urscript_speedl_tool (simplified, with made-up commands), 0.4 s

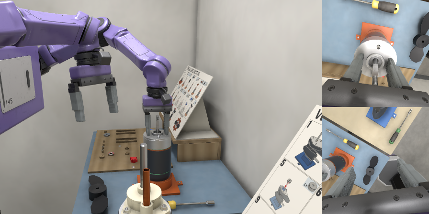R -163 200 686, 13 98 -12, -66 0 -75, 94. L -11 324 888, 0 100 0, -99 0 -15, 52. Base. Camera 535, 0 26 97, 100 0 0

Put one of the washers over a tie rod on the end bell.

right: speedl(in_tool([0.000, 0.000, 0.000, 0.00, 0.00, 0.00]), a=5)
right: rq_move(0)
left: speedl(in_tool([-0.004, 0.000, -0.138, 0.00, 0.00, 0.00]), a=5)
left: rq_move(115)
set_base([0.000, 0.000, 0.000])
